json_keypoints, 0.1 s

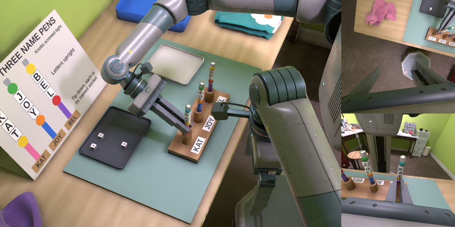R 496 -12 97, -79 36 -50, 42 91 0, 10. L 363 300 332, 0 0 -100, 0 -100 0, 128. Base. Camera 513 771 1098, 2 -64 -77, -100 -3 0
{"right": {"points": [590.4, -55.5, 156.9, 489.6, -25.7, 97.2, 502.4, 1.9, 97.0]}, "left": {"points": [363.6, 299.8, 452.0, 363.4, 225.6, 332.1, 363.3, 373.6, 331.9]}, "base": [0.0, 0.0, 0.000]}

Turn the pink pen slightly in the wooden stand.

{"right": {"points": [590.4, -54.7, 157.1, 486.2, -32.2, 97.4, 505.8, 9.9, 97.2]}, "left": {"points": [363.9, 300.2, 451.8, 363.7, 226.0, 331.9, 363.5, 374.0, 331.7]}, "base": [0.0, 0.1, 0.000]}
